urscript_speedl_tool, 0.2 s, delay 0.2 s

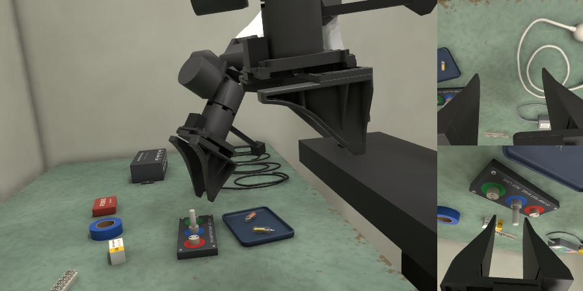R -41 220 631, -46 80 -38, 63 0 -77, 33. L 125 84 393, 5 100 5, 9 4 -100, 75. Camera 290, -2 21 98, 100 9 0

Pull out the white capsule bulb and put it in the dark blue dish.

speedl(in_tool([-0.015, 0.004, 0.066, 0.02, -0.02, 0.01]), a=5) # right
rq_move(184) # right
speedl(in_tool([0.000, 0.000, 0.000, 0.00, 0.00, 0.00]), a=5) # left
rq_move(0) # left
